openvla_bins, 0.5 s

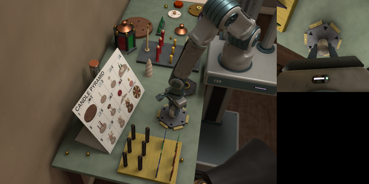R 170 89 1355, 1 65 76, -51 -65 56, 36. Base. Camera 1145, 0 -65 -76

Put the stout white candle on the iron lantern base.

128 133 135 128 128 128 74 128 128 128
